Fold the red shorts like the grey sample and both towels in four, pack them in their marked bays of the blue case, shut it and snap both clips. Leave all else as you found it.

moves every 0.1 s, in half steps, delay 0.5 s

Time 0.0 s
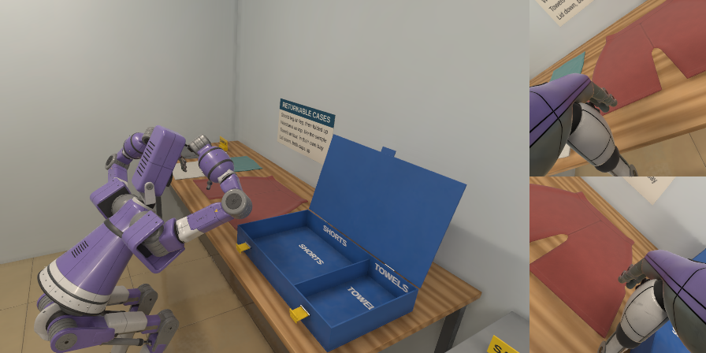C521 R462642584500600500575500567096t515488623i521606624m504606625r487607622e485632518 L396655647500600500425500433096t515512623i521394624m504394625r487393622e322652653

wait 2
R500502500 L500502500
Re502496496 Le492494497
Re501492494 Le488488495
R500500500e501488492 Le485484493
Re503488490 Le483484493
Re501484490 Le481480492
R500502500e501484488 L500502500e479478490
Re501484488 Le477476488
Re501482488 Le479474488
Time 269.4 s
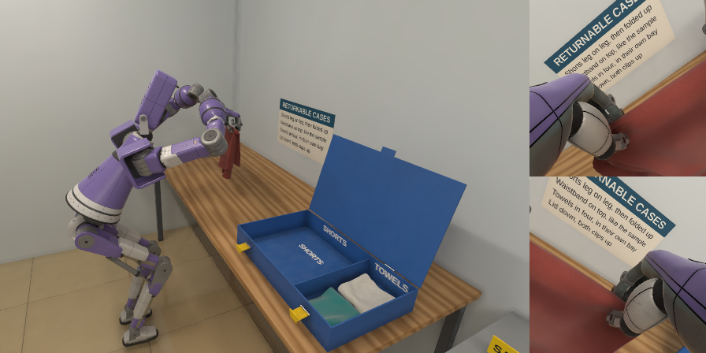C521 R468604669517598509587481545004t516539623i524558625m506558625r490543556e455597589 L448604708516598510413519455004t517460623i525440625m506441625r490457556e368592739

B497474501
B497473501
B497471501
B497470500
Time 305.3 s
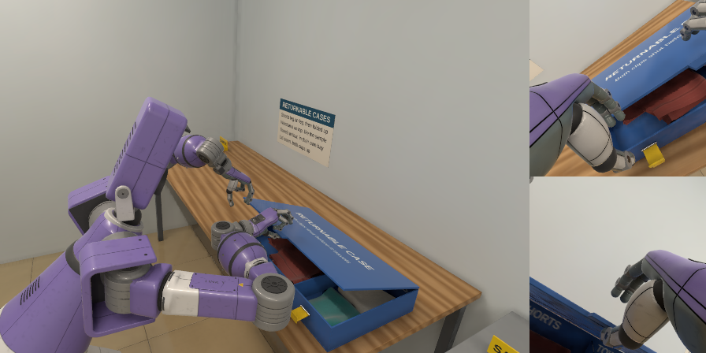C521 R525638491570559540551419529043t515518624i523576625m506576625r490540566e514630397 L487630520500600500413500451043t514482624i524424626m507424626r490460566e410604555

R494540497502500496500e496522500
R496526498
hold
hold
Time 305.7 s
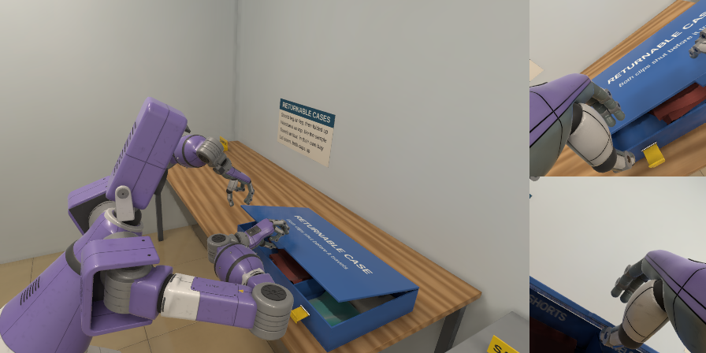C521 R522647489571558541550418528043t515518624i523576625m506576625r490540566e513636397 L487630520500600500413500451043t514482624i524424626m507424626r490460566e410604555

hold
R500508500
R500518498
R498524498
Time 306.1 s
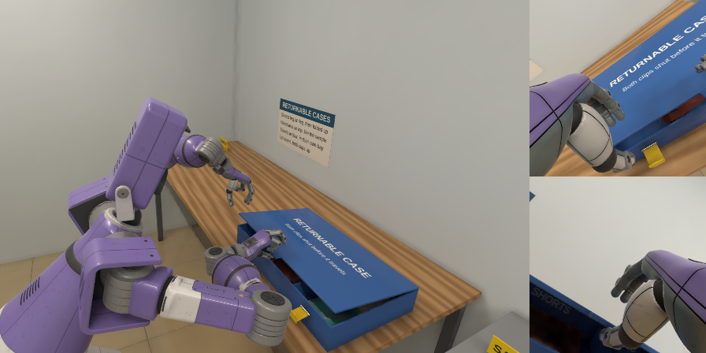C521 R521655489572555541548417527044t515517625i523576625m506576625r490540566e512640397 L487630520500600500413500451043t514482624i524424626m507424626r490460566e410604555

R500522498
R500520500t500503499
R500518500
R498518500
R498516500t499503500e498504504
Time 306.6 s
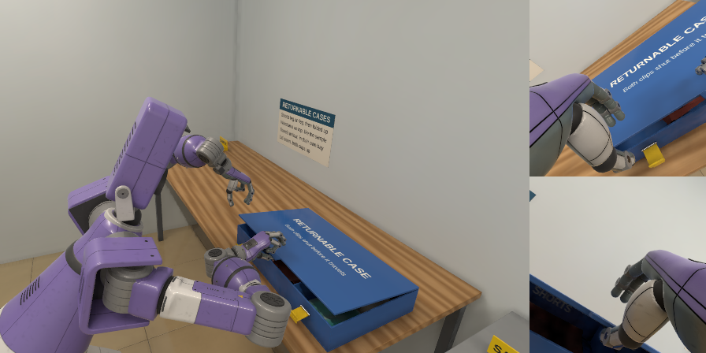C521 R521657489572555541548417528044t515517625i523576625m506576625r490540566e512642397 L487630520500600500413500451043t514482624i524424626m507424626r490460566e410604555

R500516498t499503500e498502504
R500512498
R500512498500500500500
R500510500
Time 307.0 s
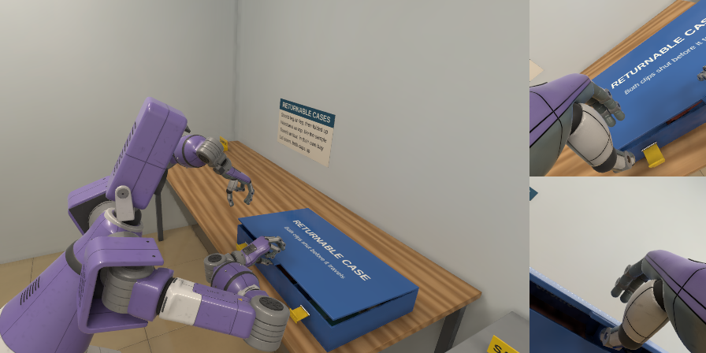C521 R521662488572555541548417528044t515517624i523576625m506576625r490540566e512645397 L487630520500600500413500451043t514482624i524424626m507424626r490460566e410604555

R500510500
R500510500
R500510498
R498508498t500503500
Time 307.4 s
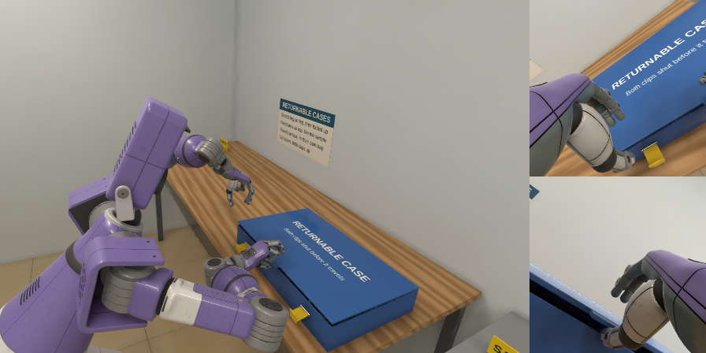C521 R521665488572555541548417528043t515518624i523576625m506576625r490540566e511646397 L487630520500600500413500451043t514482624i524424626m507424626r490460566e410604555

R498508498
R500510500500500500500t500501500
R500510500t500498500
R498510500
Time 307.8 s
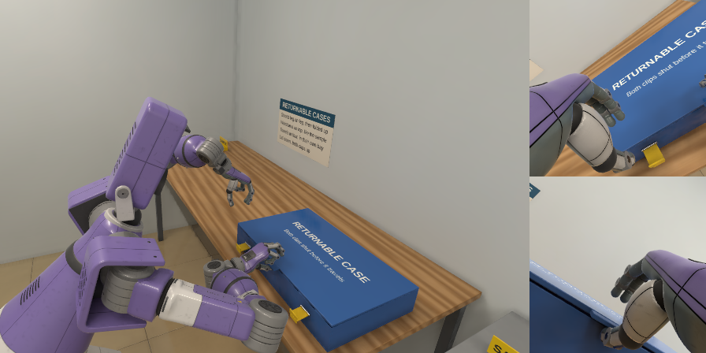C521 R521667488572555541548417527043t515518624i523576625m506576625r490540566e511647397 L487630520500600500413500451043t514482624i524424626m507424626r490460566e410604555

hold
R500502500
Rt500499500
hold
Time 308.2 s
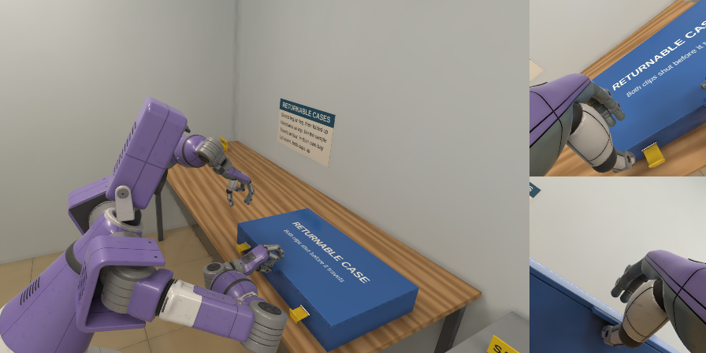C521 R520669488573555541548416527041t515520624i523576625m506576625r490540566e510648397 L487630520500600500413500451043t514482624i524424626m507424626r490460566e410604555

Rt500497500i500502500m500502500 L500504500t501502500i500498500m500498500
R496500494502500498500t500498500 L502528504502500496500
R489500487t500497500i500503500m500503500 L505554510505500492500
R488502481t500497500i500503500e499498492 L505564512505500492500t500503500i500498500m500497500
R490502479m500502500 L505562510505500492500t500502500
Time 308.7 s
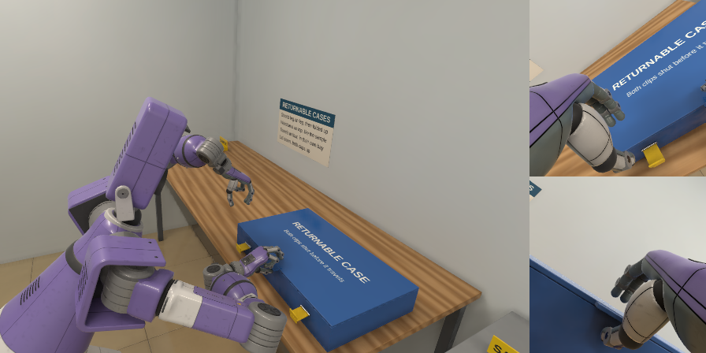C521 R520670488573555541548417527043t515518624i523576625m506576625r490540566e510649397 L487630520500600500413500451043t514482624i524424626m507424626r490460566e410604555

R494502476t500497500i500503500m500503500 L505560510507500489500t500504500i500497500m500496500
R498504474500502498500 L505558510507500487500t500502500m500499500
R503504466502502498500t500496500i500504500m500504500 L503556508509500483500t500505500i500495500m500496500e483528509
R506504455502500498500t500498500i500502500m500502500 L500556506512500479500t500502500i500498500m500498500
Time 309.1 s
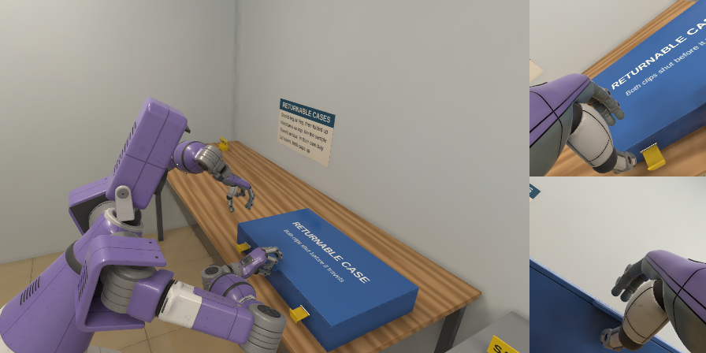C521 R519670486573554542547416527048t515516624i523578625m506579625r490540566e510650396 L488637521504600502413505451047t515484624i524422626m507422626r490460566e409607556

R513506445502500496500t500495500i500505500m500505500e493488442 L500550504512500477500t500505500i500495500m500494500
R519508438502500496500t501498500i500502500m500502500e490480433 L500550506512500477500t500502500i500498500m500498500
R521508442502500496500t501494500i500506500m500505500e488482433 L499544506514500477500t500506500i500494500m500495500
R520508448502500498500t500498500i500502500m500501500e487486439 L496536504514500477500t500503500i500498500m500498500
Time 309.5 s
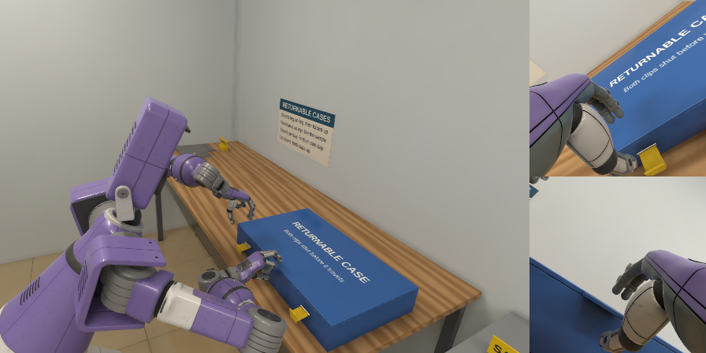C521 R518671481574553541546415526054t515512624i523581625m507582625r490540566e510649392 L489650523512599507414514451053t515487624i524419626m507419626r490460566e406614558

R520506450502500498500t500495500i500505500m500505500e485486443 L496532502512500477500t500505500i500495500m500495500
R520504454502500498500t500498500i500501500m500502500e484486449 L498526500512500477500
R519506458502500498500t500496500i500504500m500505500e482488455 L498524500512498477500t500504500i500496500m500496500
R517506460502500496500t500498500i500501500m500501500e483488459 L498522502512498477500t500503500m500497500
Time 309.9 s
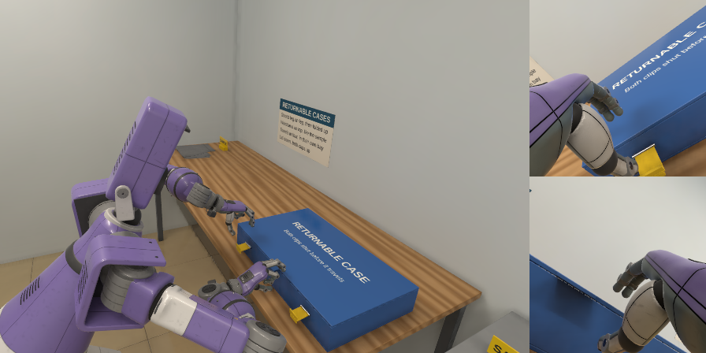C521 R521672469575551542544414525062t515509624i523585625m507586625r490540566e508647381 L490660525528595516418532453062t515492624i524415626m507414626r490460566e403621560

R519506462t500496500i500504500m500504500 L498522500514500477500t500503500i500497500m500497500
R519504464502500498500t500498500i500502500m500501500 L498520500514500477500t500503500i500497500m499497500
R517504468502500498500t500497500i500503500m500503500 L498520500514500477500
R515506469 L496520500514500477500t500502500
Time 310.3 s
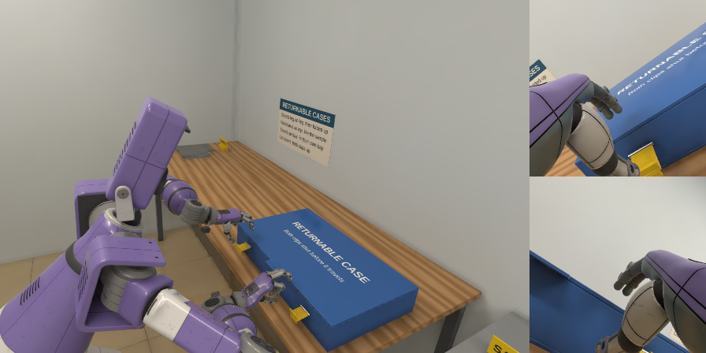C521 R525673459576549543543413524070t515504624i523589625m507590625r490540566e505644368 L490666525543587525425550457071t515496625i524410626m507410626r490460566e400629560

R514506473t500498500i500502500m500502500 L494518499512500477500
R514504475502500498500t500498500m500502500 L494518497512500477500i500499500m500499500
R514504477 L494518495514500477500
R514504477i500501500 L492518497514500477500t500501500
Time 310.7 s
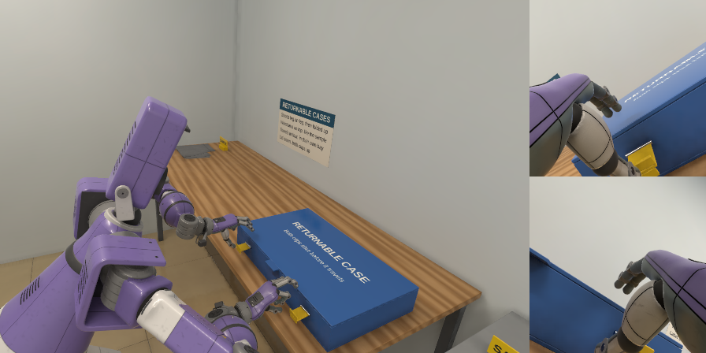C521 R529674451577547544541412523077t515501624i523593625m507593625r490540566e502642360 L490670526557575533435566462079t515500625i524406626m506406626r490460566e399636559

R512504481 L490516495512500477500e505524494
R511504483 L490514495512500479500
R507502489500500498500 L494508497507500487500
L498504500502500496500
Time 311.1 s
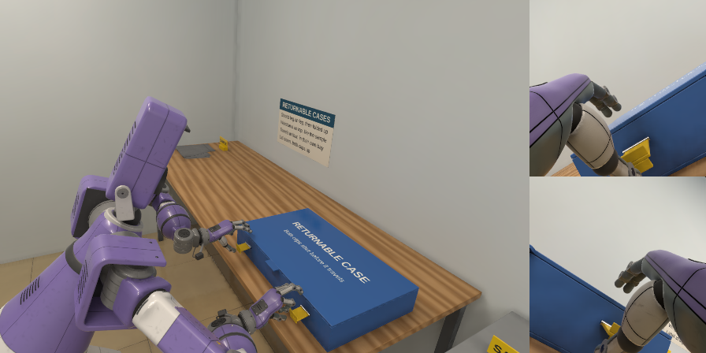C521 R532675446577545544540411522081t515499624i523595625m507595625r490540566e498640354 L489673526569561539447579469081t515502624i524405626m506405626r490460566e398643558

hold
hold
hold
R502502504 L504500502
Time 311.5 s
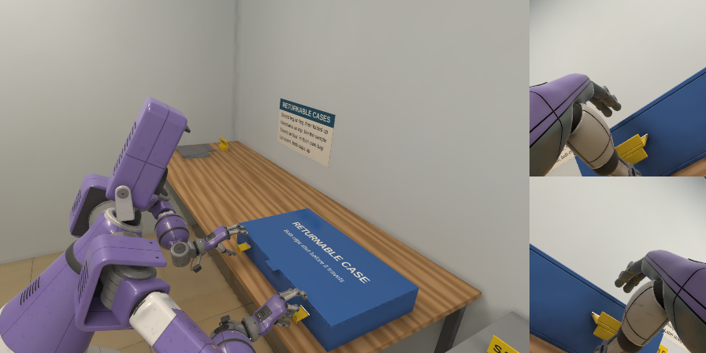C521 R535676442578545544539411522083t515498624i524595625m507595625r490540566e496639351 L487676525577546544460589477083t515503624i524405626m506405626r490460566e399649556

R506502505e509498513 L508502503
R511502507 L512504503
R511502507500500502500 L512502503
R509502507 L510500505
R508500505 L510500505
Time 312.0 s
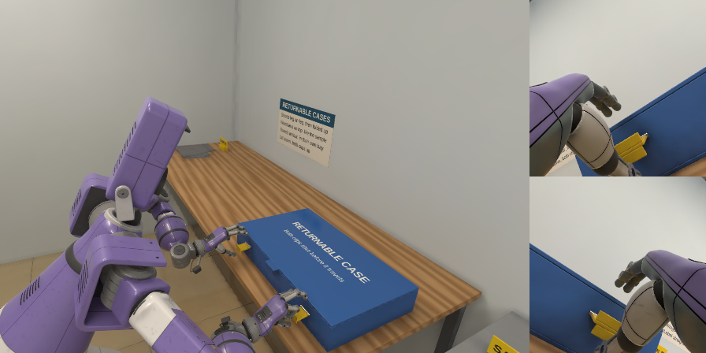C521 R535676442578545544539411522083t515498624i524595625m507595625r490540566e496639350 L487676525577546544461589477083t515503624i524405626m506405626r490460566e399650556

R510500505 L510500505
R510500505 L510498505
R510498505 L509498507
R508494505 L506496505
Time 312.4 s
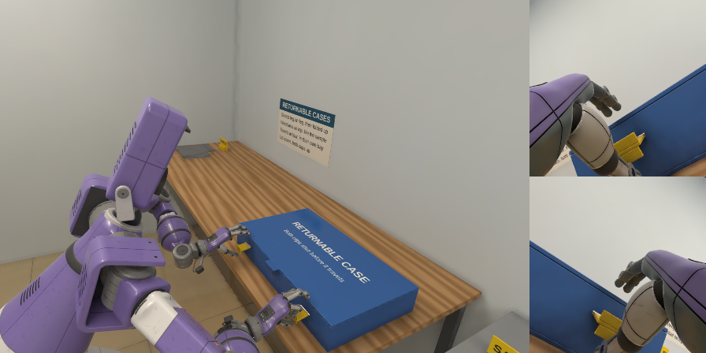C521 R537677443577545544540411522083t515498624i524595625m507596625r490540566e497638352 L490677526577546544461589477083t515503624i524405626m506405626r490460566e401650555

R506492503 L506494503
R504490502 L504490502m500499499
R502488502 L502488502
R500488502 L502486502502500500500t501497500
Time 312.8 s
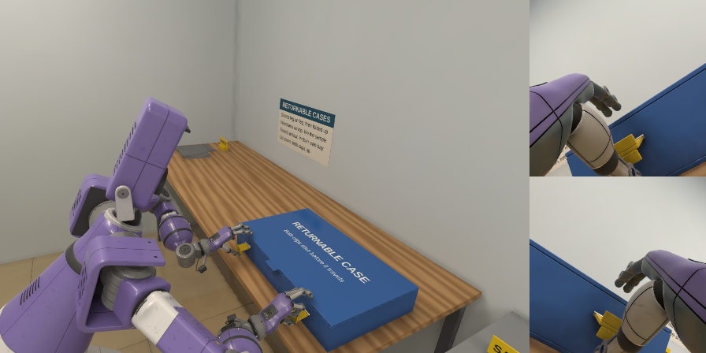C521 R539677444577545544540411522083t515498624i524595625m507596625r490540566e498638353 L492676527577546544461589477083t515503624i524405626m506405626r490460566e401650555

R500488500 L502488500
R502488500 L502488500
R502488500 L500488502
R502488502t500502501 L502488502
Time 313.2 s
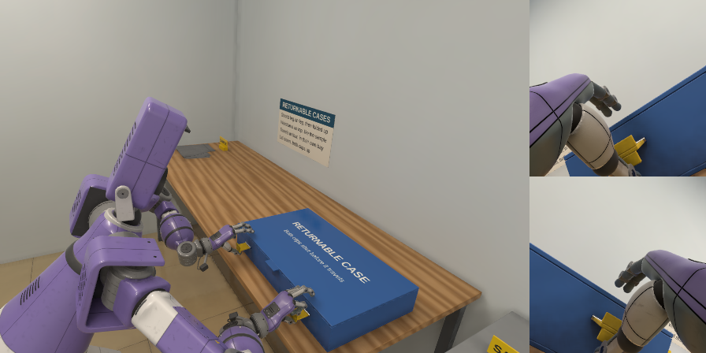C521 R540675445577545544540411522084t515497624i524595625m507596625r490540566e498638353 L493675527577546544460589477084t515504624i524405626m506404625r490460566e401649556

R502488502 L502490500e504488504
R502488502 L502490500t500499501
R502490502 L502488502
R502490502 L502488502
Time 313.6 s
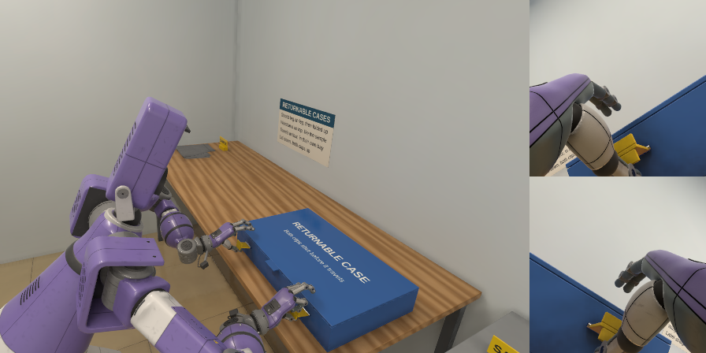C521 R540672445577546544540411522084t515497624i524595625m507596625r490540566e498637352 L493672528577545544460589478083t515502624i524405626m506404625r490460566e401648556

R504488502t501501500 L504488502
R504488502 L504488502t499499500
R504490502 L502488502
R502490502 L502490502
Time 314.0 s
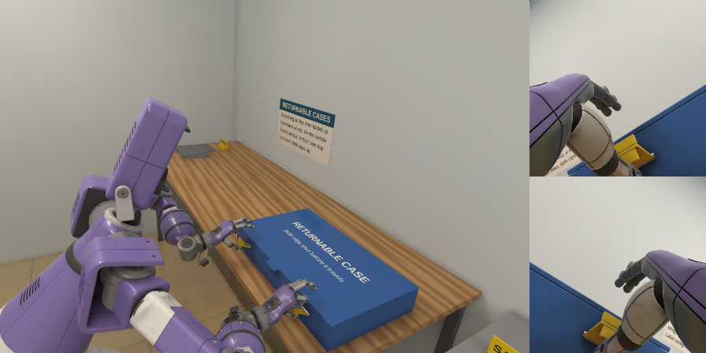C521 R540670445577545544540411522083t515498625i524595625m507596625r490540566e497636352 L493670528577545544460589478083t515502624i524405626m506404625r490460566e401646557

R502488502 L504490502
R504488502 L504490502
R504488504 L504488504
R504490504t499500499 L504490504
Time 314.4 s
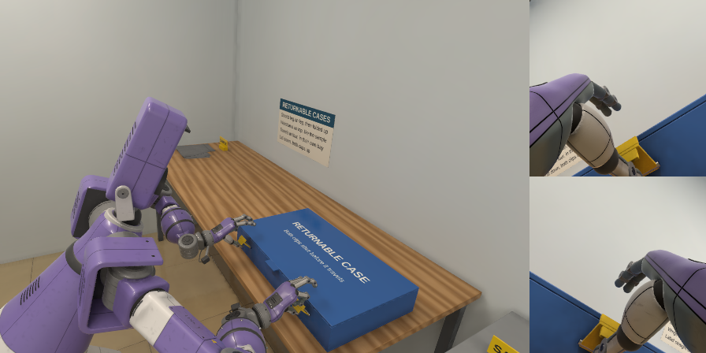C521 R541668446577545544540411522082t515499625i524595625m507596625r490540566e497635351 L494667528577545544460589478082t515502625i524405626m506404625r490460566e401645557

R504490504 L504490504
R506492501 L506490503t500500499
R506492503t499500500 L506490503
R506492503 L506492503
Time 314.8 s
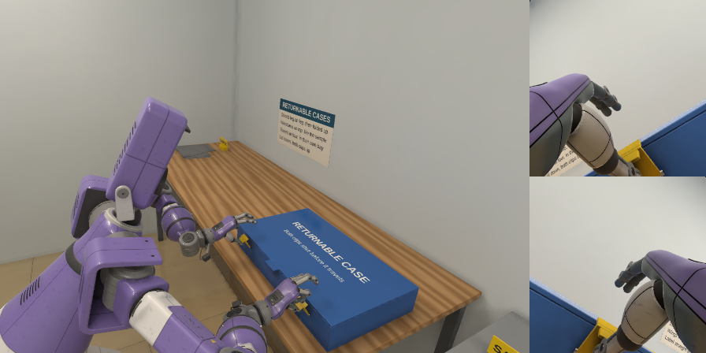C521 R542665446578545544540411522082t516498625i524595625m507596625r490540566e497634351 L495665528577545544460589478082t515502625i524405626m506404625r490460566e401644557

hold
hold
Lt501500501
Rt500500501
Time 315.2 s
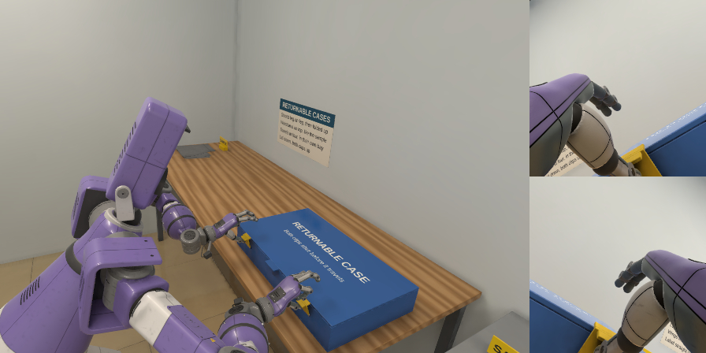C521 R543663447577545544540411522083t515498624i524595625m507596625r490540566e497634351 L496663529577545544460589478082t515502624i524405626m506404625r490460566e401643557

hold
L502500502
L504500502t500499500
L506500501
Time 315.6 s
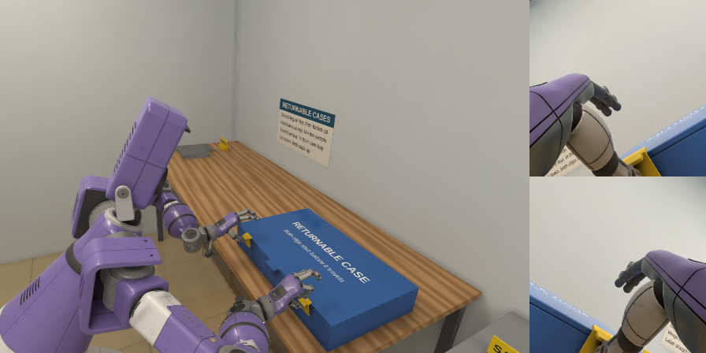C521 R544663447577545544540411522083t515497624i524595625m507596625r490540566e497634351 L497663530577545544460589478083t515502624i524405626m506404625r490460566e401643558

L506500501
L506498503
L504498504
L504500504
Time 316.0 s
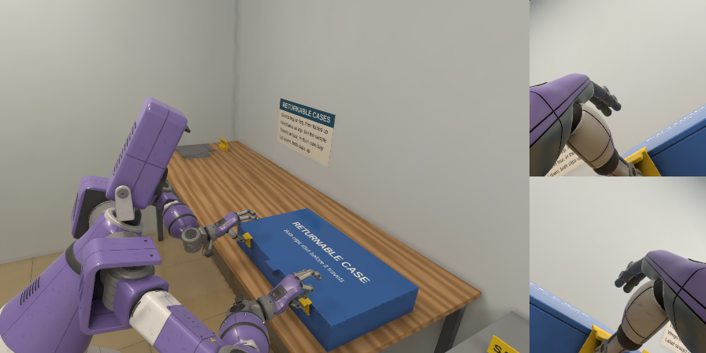C521 R544663447577545544540411522084t514497625i524595625m507596625r490540566e497634351 L497662530577545544460589478083t515502625i524405626m506404625r490460566e401643558

L504500504
L506500505
L506500505
L508502505
